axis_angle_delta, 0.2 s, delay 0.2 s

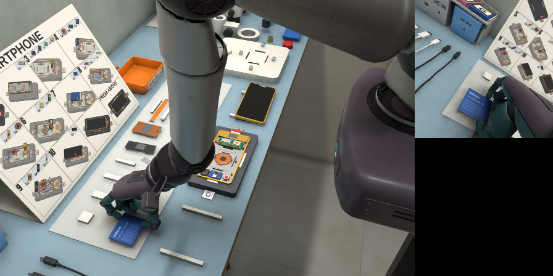R 493 139 6, 1 12 -99, 100 0 1, 28, tips 16 17 108, 16 76 108, 6 43 70, -9 40 61, -21 40 56. Camera 189 556 674, 25 -71 -66, -94 -34 1

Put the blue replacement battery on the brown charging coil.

position: 0.0 0.0 0.8; rotation: -0.65 0.62 -0.43 0.1; gripper: 1.3; thumb: 0.0 0.6 -0.2; index: 0.1 -0.6 -0.2; middle: 0.0 0.0 -0.5; ring: 0.0 0.1 -0.3; little: 0.0 0.0 -0.3
